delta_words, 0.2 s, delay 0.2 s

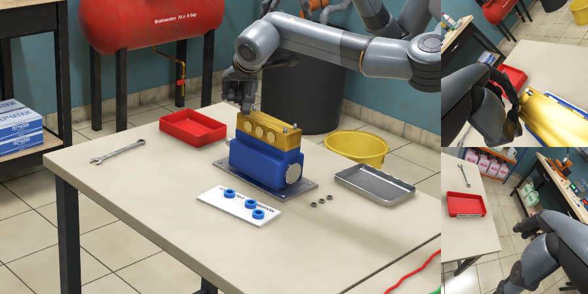R 208 525 1915, 0 100 0, -100 0 3, 96, tips 17 -13 122, 29 106 123, 6 107 125, -18 107 121. L 84 643 1557, 2 100 -1, 31 -1 -95, 0, tips 16 -34 106, 25 -57 109, 6 -44 72, -13 -41 64. Base. Camera 787, 2 43 90, 100 -5 0

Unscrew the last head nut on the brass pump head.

R right 0 L right 3 down 1 near 2 ccw 46 close 1t505485492i499516490m500500495r500500495 B500500500
